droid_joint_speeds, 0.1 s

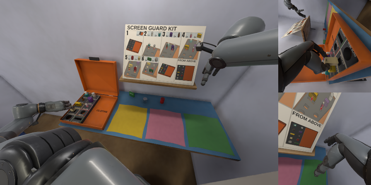R joints 142 39 -126 99 106 -46 76, 629 5 377, 0 0 -100, 100 0 0, 96, tips 17 -13 122, 29 106 123, 6 107 125, -18 107 121. L joints -49 55 28 54 -24 77 16, 190 724 87, 68 28 -68, -56 80 -23, 10, tips 18 -27 123, 25 -62 125, 6 -45 64, -14 -43 57. Torso joints 667. Base. Head 35 42. Camera 119 48 628, 61 43 -67, 57 -82 0

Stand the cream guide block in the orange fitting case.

[0.00, 0.00, 0.00, 0.00, 0.00, 0.00, 0.00, 0.00, 0.000, 0.000, 0.000, 0.000, 0.000, 0.000, 0.000, 0.000, 0.000, 0.000, 0.000, 0.000, 0.06, 0.00, -0.05, -0.07, 0.00, 0.02, -0.03, 1.00, 0.000, 0.000, 0.000, 0.000, 0.000, 0.000, 0.000, 0.000, 0.000, 0.000, 0.000, 0.000, 0.000, 0.000, 0.000, 0.00, 0.00, 0.00]
